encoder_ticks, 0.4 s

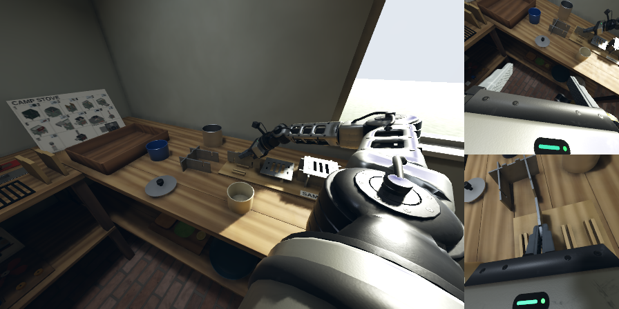R joints 90 99 -110 86 -46 31 -57, 430 -563 831, 73 19 -66, 25 -97 0, 5. L joints 76 50 -28 138 -87 87 30, 342 98 1108, 49 -62 -61, -81 -59 -5, 110. Torso joints 322. Base. Head -51 33. Camera 96 -70 1216, 53 -66 -54, -78 -62 0
3071,3179,793,3029,1520,2406,1401,5,2911,2614,1731,3615,1058,3042,2386,110,322,0,0,2048,1464,2419

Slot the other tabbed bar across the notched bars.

2950,3177,954,3146,1107,2327,1942,0,2911,2614,1732,3616,1059,3042,2386,110,322,0,0,2048,1464,2419
